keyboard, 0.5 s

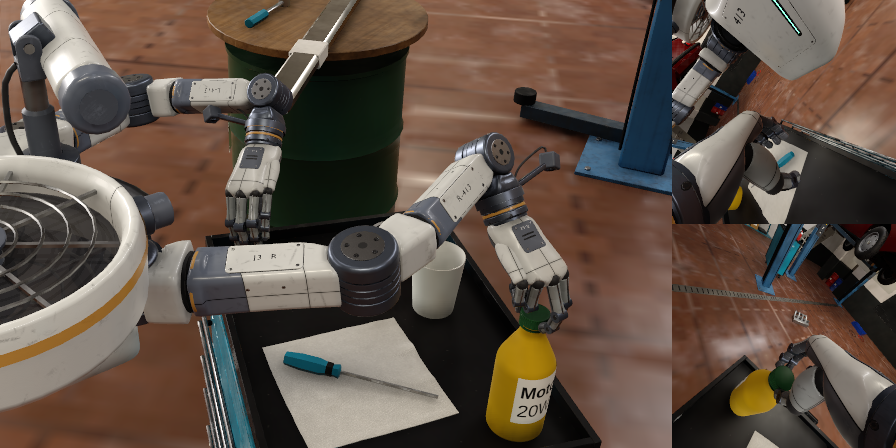R 291 708 883, 8 100 -3, 51 -6 -86, 30, tips 9 25 123, 25 67 126, 6 71 125, -10 43 56, -22 42 51. L -117 743 1119, 12 98 -16, 33 11 94, 53, tips 15 -13 124, 21 -81 126, 4 -80 125, -13 -80 121, -27 -82 109. Camera 1829, 1 54 84, 100 -3 0

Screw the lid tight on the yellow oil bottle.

R> e2 x15
